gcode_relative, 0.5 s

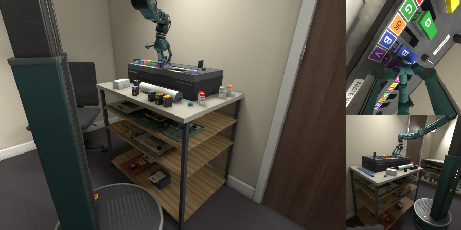R 458 457 975, 36 36 -86, 74 45 50, 1, tips 0 -5 149, 10 6 153, -9 5 151. Base. Camera 31 -715 1107, 35 85 -38, 93 -38 2

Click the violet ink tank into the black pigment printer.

G91 G1 X-4.0 Y-4.4 Z6.6 A0.1 B-0.5 C0.0 S18.9
M100 (thumb) 0.0 -6.7 1.8
M100 (middle) -0.7 0.3 1.0
